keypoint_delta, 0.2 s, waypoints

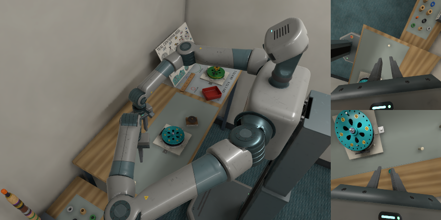R -133 1060 826, 1 100 0, -77 0 -64, 35. L -134 958 583, 0 100 0, -100 0 -2, 27. Base. Camera 1139, 0 73 68, 100 1 0

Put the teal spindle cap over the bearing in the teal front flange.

R461529502483501513514501488 L500500501501500499501500499 B500500500
